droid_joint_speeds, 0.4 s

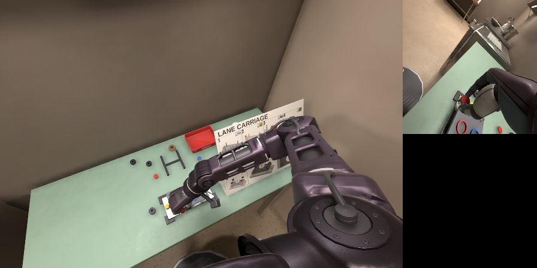R joints 54 47 -105 111 62 -29 -21, 313 -54 107, 0 0 -100, 2 100 0, 7, tips 13 24 104, 13 51 105, 6 37 54, -8 34 49, -18 34 44. Torso joints 865. Base. Camera 119 -36 760, 56 -27 -78, -44 -90 0

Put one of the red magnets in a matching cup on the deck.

[-0.36, 0.12, 0.46, -0.01, -0.61, -0.09, 0.86, 1.00, 0.000, 0.000, 0.000, 0.000, 0.000, 0.000, 0.000, 0.003, -0.004, 0.000, 0.002, -0.003, -0.001, 0.003, -0.003, 0.000, 0.000, 0.000, 0.000]
